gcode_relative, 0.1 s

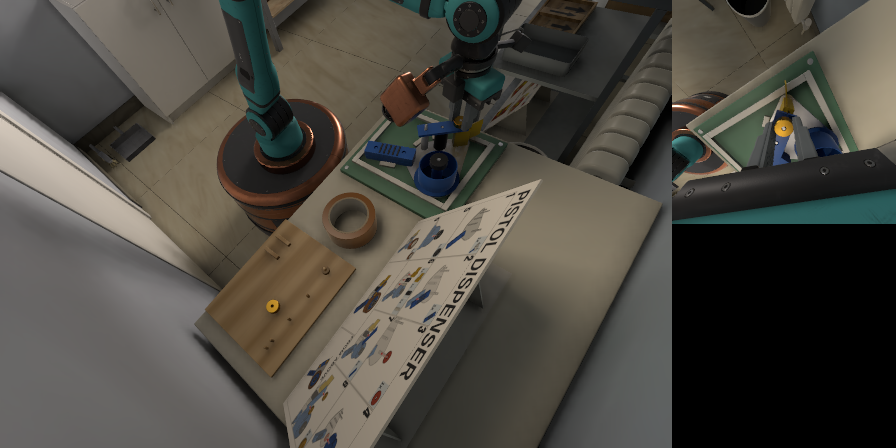R 776 36 90, 0 0 -100, 95 -31 0, 25. Camera 971 -441 605, -43 25 -87, 75 63 -19

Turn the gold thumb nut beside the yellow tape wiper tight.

G91 G1 X0.0 Y0.0 Z0.0 A0.0 B-0.2 C-11.9 S0.0
